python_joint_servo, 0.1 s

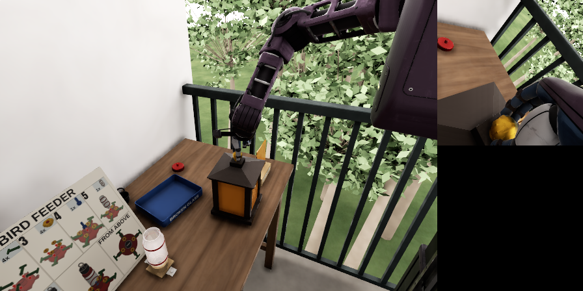R joints 79 25 -131 99 45 -80 153, 452 -160 995, 0 0 -100, 57 -82 0, 26, tips 13 20 105, 20 58 106, 5 58 106, -9 34 55, -18 33 50. Torso joints 921. Base. Camera 127 430 1450, 47 -70 -53, -84 -54 -4
arm.servo_j([1.373, 0.429, -2.290, 1.731, 0.789, -1.391, 2.665])
arm.gripper.move(0.026)
arm.move_thumb(0.013, 0.020, 0.105)
arm.move_index(0.020, 0.058, 0.106)
arm.move_middle(0.005, 0.058, 0.106)
arm.move_ring(-0.009, 0.034, 0.055)
arm.move_little(-0.018, 0.033, 0.050)
torso.move(0.921)
base.move(0.000, 0.000, 0.000)

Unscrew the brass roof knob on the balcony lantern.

arm.servo_j([1.397, 0.457, -2.344, 1.790, 0.666, -1.322, 2.584])
arm.gripper.move(0.009)
arm.move_thumb(0.013, 0.032, 0.101)
arm.move_index(0.019, 0.053, 0.104)
arm.move_middle(0.005, 0.051, 0.103)
arm.move_ring(-0.009, 0.034, 0.053)
arm.move_little(-0.018, 0.033, 0.049)
